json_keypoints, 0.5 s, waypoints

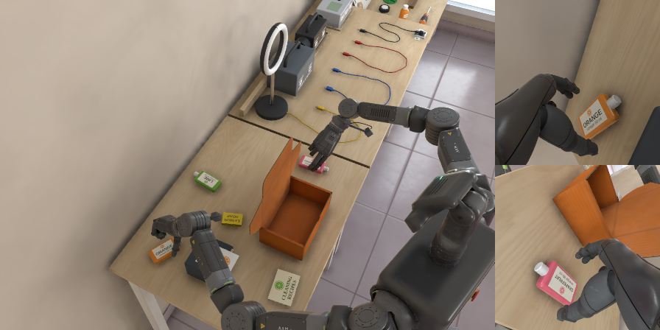R 562 -276 58, 37 13 -92, -33 95 0, 88, tips 15 -5 124, 23 98 126, 6 98 126, -10 40 66, -22 39 59. L 687 335 58, 6 41 -91, -99 15 0, 87, tips 15 4 125, 23 -98 126, 6 -98 126, -10 -40 66, -21 -39 59. Base. Camera -17 638 1347, 45 -43 -78, -71 -71 -1
{"right": {"points": [518.1, -291.0, 168.4, 579.6, -326.8, 57.7, 544.4, -224.7, 57.8], "thumb": [15.2, -4.8, 124.3], "index": [23.5, 98.3, 125.8], "middle": [6.1, 98.0, 125.7], "ring": [-9.7, 39.9, 65.6], "little": [-21.6, 39.4, 59.4]}, "left": {"points": [679.5, 285.2, 166.6, 633.8, 342.8, 57.7, 739.9, 326.9, 57.6], "thumb": [15.3, 4.2, 124.7], "index": [23.5, -98.1, 125.8], "middle": [6.2, -98.0, 125.6], "ring": [-9.8, -40.1, 65.9], "little": [-21.4, -38.8, 59.4]}, "base": [0.0, 0.0, 0.000]}

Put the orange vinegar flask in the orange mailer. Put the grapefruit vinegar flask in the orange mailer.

{"right": {"points": [522.3, -291.1, 152.5, 582.7, -321.0, 41.8, 549.1, -229.0, 42.0], "thumb": [15.2, 2.7, 124.3], "index": [23.5, 93.3, 125.8], "middle": [6.1, 92.0, 125.7], "ring": [-9.8, 40.0, 65.3], "little": [-21.4, 39.4, 59.1]}, "left": {"points": [678.3, 289.7, 151.3, 637.5, 347.3, 42.3, 735.3, 331.2, 42.3], "thumb": [15.3, -1.3, 124.7], "index": [23.5, -93.1, 125.8], "middle": [6.2, -92.0, 125.6], "ring": [-9.8, -40.1, 66.2], "little": [-20.9, -38.9, 59.1]}, "base": [-0.2, 0.1, 0.000]}
